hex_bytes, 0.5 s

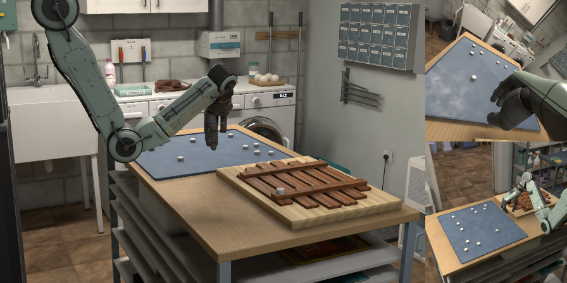R 1 471 1688, 0 100 0, -8 0 100, 25, tips 19 34 149, 31 78 150, 8 78 150, -13 49 80. Base. Camera 568, 0 27 96, 100 0 0

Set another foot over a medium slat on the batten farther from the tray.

BE2C2288680B7E8682C94800800800800800800800800800800800800800800800
